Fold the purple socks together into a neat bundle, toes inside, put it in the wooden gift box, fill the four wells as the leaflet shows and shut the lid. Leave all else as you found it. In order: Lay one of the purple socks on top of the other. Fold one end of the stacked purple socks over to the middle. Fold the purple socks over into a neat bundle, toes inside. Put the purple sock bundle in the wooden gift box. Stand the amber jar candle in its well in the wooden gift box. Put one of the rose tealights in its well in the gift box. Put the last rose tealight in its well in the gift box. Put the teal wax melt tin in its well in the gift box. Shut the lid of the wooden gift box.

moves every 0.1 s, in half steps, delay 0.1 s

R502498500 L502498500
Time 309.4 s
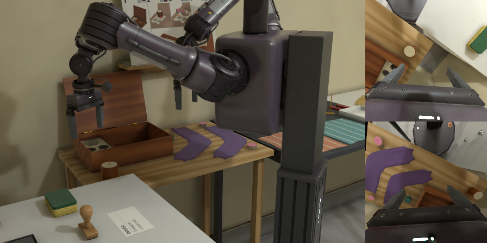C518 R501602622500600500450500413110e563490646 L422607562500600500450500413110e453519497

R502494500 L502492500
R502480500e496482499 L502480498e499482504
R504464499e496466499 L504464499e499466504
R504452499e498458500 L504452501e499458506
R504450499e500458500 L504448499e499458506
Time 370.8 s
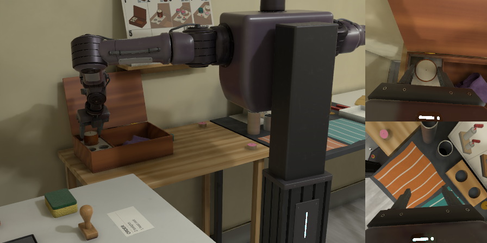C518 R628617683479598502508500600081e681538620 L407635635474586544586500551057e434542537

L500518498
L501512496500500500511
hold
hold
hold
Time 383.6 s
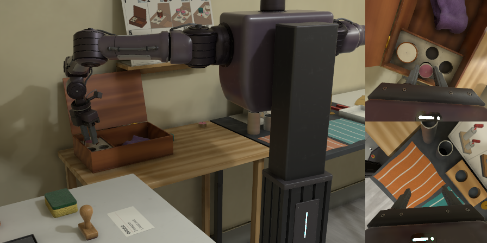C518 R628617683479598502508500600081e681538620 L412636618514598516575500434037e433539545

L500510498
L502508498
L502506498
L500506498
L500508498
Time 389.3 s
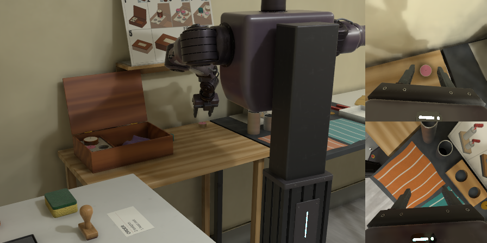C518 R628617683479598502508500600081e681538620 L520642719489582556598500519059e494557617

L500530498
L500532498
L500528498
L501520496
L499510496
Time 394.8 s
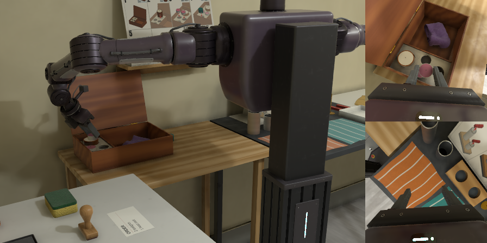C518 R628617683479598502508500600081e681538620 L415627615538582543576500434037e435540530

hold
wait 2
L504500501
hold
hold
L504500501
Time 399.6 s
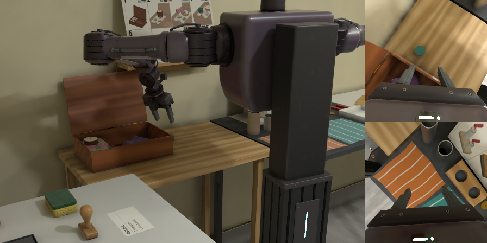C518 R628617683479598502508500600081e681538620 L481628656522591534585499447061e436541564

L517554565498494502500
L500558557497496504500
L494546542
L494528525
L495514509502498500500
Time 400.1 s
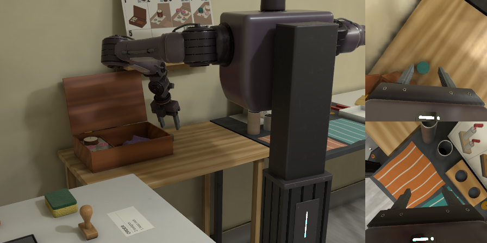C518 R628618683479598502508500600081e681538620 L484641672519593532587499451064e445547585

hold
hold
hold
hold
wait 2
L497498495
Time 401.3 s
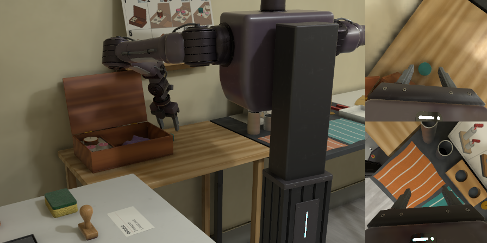C518 R628617683479598502508500600081e681538620 L484642673518593533587500451064e446549585

L498540498
L498532500500500500500
L498520498
L498506498
hold
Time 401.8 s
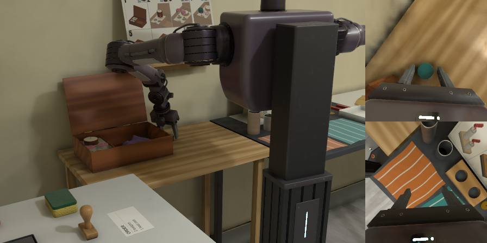C518 R628617683479598502508500600081e681538620 L483651673518593532587500451059e448552588

L498498498500500500480
hold
hold
hold
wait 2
L500478498
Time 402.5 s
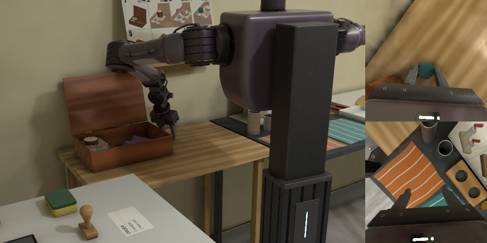C518 R628617683479598502508500600081e681538620 L483651673518593532587500451041e448552588

L501456494
L505434480500494500500
L511420463500490500500
L512414447500486500500
L503420434498482500500
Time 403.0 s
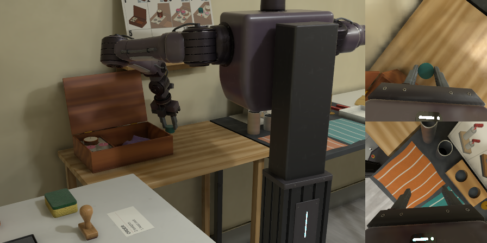C518 R628618683479598502508500600081e681538620 L485638670517593533589500455041e444546583

L479442422498478500500
L453466417498476500500
L433486416498474500500
L425500417500476500500
L423506418500476500500
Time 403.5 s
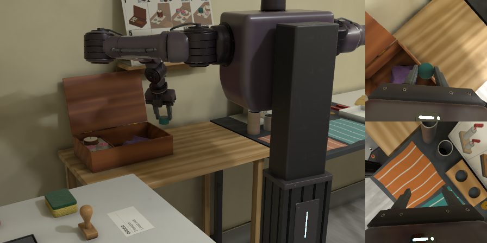C518 R628617683479598502508500600081e681538620 L477624650509593535597500474041e435541562

L423504418500476500500
L424502421500478500500
L425504419500478500500
L425504419500476500500
L424502421500476500500
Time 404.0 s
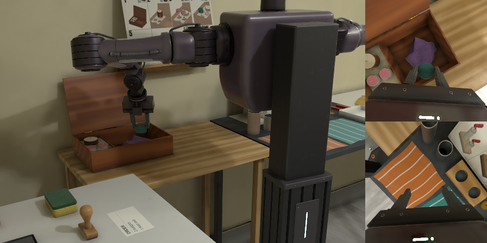C518 R628617683479598502508500600081e681538620 L455625628502593537600500496041e435540533

L424502421500476500500
L424504421500478500500e533496422
L428502423502478500500e534500428
L433502430500478502500e532500442
L449502444500484502500e523498463
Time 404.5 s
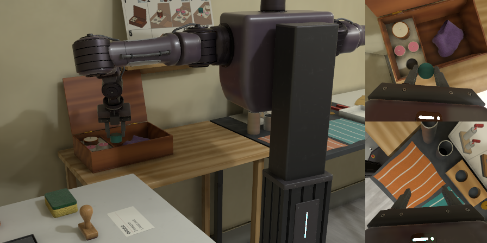C518 R628617683479598502508500600081e681538620 L434626606494593537598499519041e443539509

L467500465500490500500e515500478
L484500482
hold
hold
L500498498
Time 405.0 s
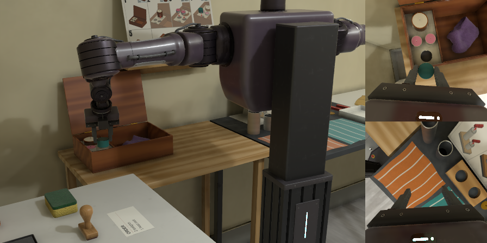C518 R628617683479598502508500600081e680538620 L426627598490593536596500527041e447539503

hold
hold
hold
L502500498
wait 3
L496500516
L491502533
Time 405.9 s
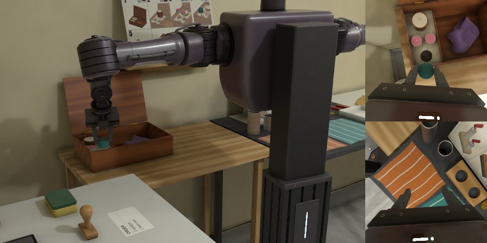C518 R628617683479598502508500600081e681538620 L426627598490593536596500527041e447539503

L490508543
L488514543
L492520529
L496524514
L500526502
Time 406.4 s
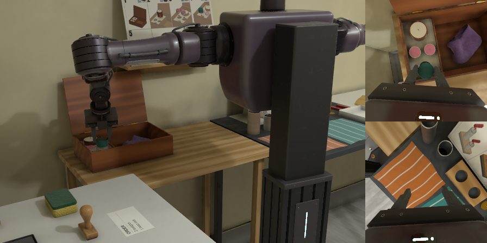C518 R628617683479598502508500600081e681538620 L423631608490593535596500527041e441539513

L500524498
L500520498
L502516500
L502512498
L500508498
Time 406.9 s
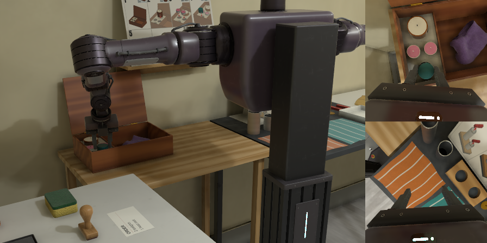C518 R628617683479598502508500600081e681538620 L423637608490593536596500527041e439540516

L500508498
L500508498
L500510498
L502510498500500500511
hold
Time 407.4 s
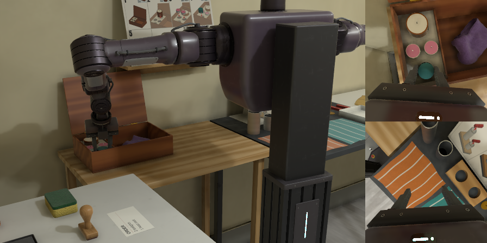C518 R628617683479598502508500600081e681538620 L423640608490593536596500527041e439540517

L500500498
hold
hold
hold
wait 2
L502482498502502500500
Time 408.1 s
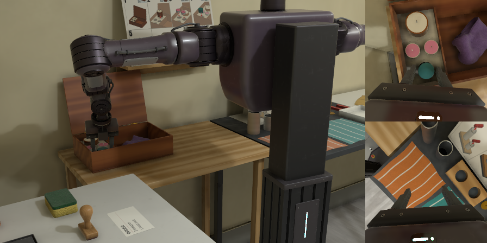C518 R628617683479598502508500600081e681538620 L423641608490593536596500527052e439540518

L502462500504504501500
L500440500504508501500
L493424503506514501497
L476416513514524502500
L456420522520532505500e510504483
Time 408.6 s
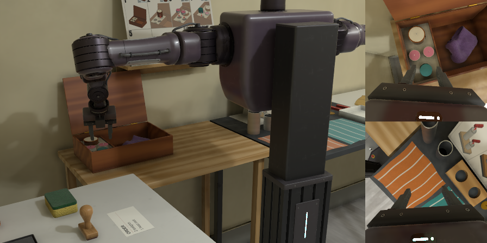C518 R628617683479598502508500600081e681538620 L422626609493591541598500518052e441539512

L440430528525538508500e503508494
L430440535529542508500
L428444536529542510497
L430444535529542510495
L431442533529542510500
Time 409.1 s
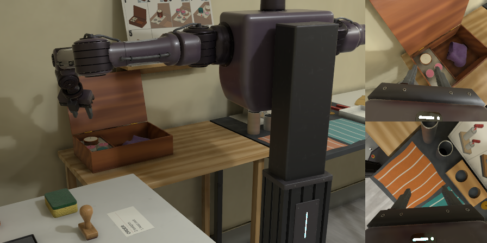C518 R628617683479598502508500600081e681538620 L405608618506578562598507481044e442539512

L433442533529542510500
L437448533527540510500
L441452534527536510497
L455470546523530509500
L469492562519522507500e489496609
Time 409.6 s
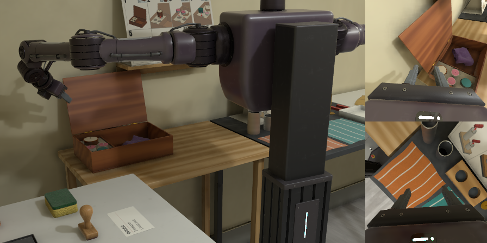C518 R627617683479598502508500600081e681538620 L387595628526561575584524451041e435539531

L483504560515514506500
L492506541509506505500
L499506518
hold
L500498498
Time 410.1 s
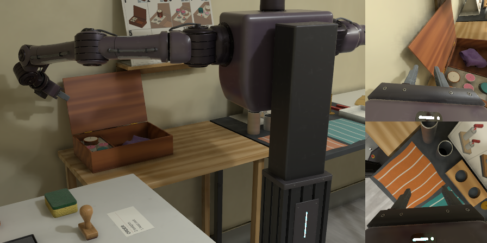C518 R628617683479598502508500600081e681538620 L384596640531556577578532446041e433539549

hold
hold
L505502507
L508508515
L511514522500502500500
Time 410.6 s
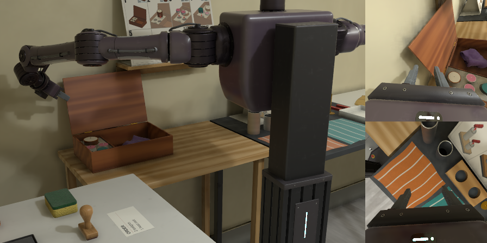C518 R628617683479598502508500600081e681538620 L384597642531555577578532446041e434539549

L513518524
L515516524
L511514520500500502495
L516502504
L520484485500500502490
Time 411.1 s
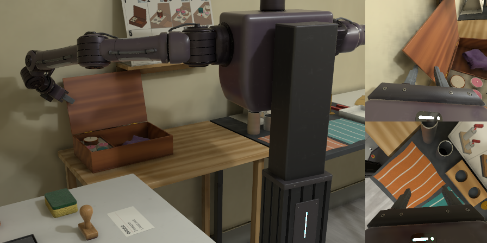C518 R628617683479598502508500600081e681538620 L387601648532556577577532445041e434542554

L527470465497498504500
L535462454495498507500
L540460447490498515500
L543462441483498520494
L543470439480496525500
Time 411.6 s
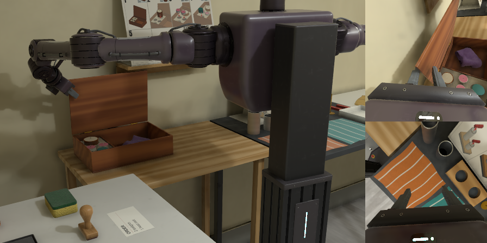C518 R628617683479598502508500600081e681538620 L395593637525563574575535445025e434538535

L541478439478496527500
L539490441478496527500
L538498445478494527500
L538508447478494529500
L538514449480494529504
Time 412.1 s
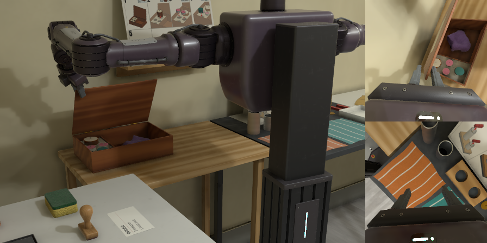C518 R628617683479598502508500600081e681538620 L405590621502580559568542440025e440539516

L537528451480494527500
L535546452480494527508
L533558454482494530500e516506476
L533562454482494530504e513508482
L529566456487494520500
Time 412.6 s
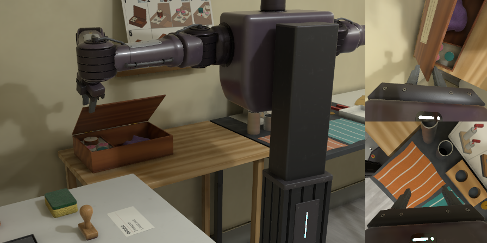C518 R628617683479598502508500600081e681538620 L414602608475587543559549436037e445541506

L524572461492496511504
L519572468
L514566476500500500504
L508558483
L504552486500500500503e500502502
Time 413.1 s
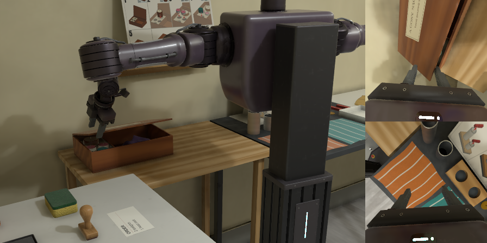C518 R628617683479598502508500600081e681538620 L420621600467587538557550434045e448540501

L503544492e497506508
L503534496
L500528500
L500524500500500500503
L500520500
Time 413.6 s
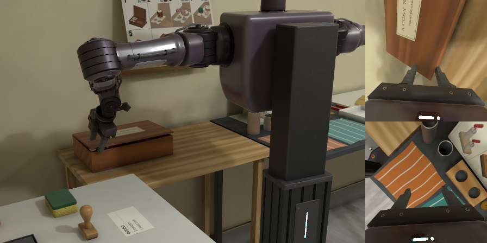C518 R628617683479598502508500600081e681538620 L420632598467587537556550434052e447540502

L500518500
L500510500
L500504498
hold
hold
hold
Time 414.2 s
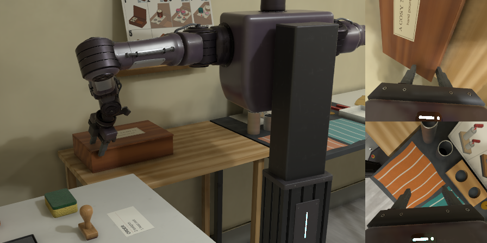C518 R628617683479598502508500600081e681538620 L420635599467587537556550434051e446540504

L508496487500500500503
L513490478500500500512
L516472474499500496500
L515452478495502491526
L510434485492502487500e510508487
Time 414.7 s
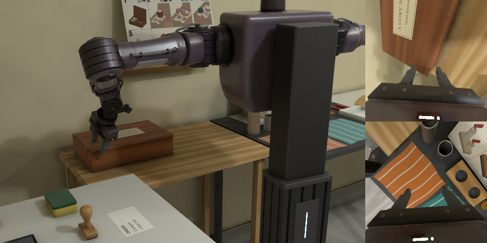C518 R628617683479598502508500600081e681538620 L423631594469588537557548434058e449540500

L505424491488502484524
L505422495488502484500
L505430495488500486505
L505446497492500489500
L502462498495500491500
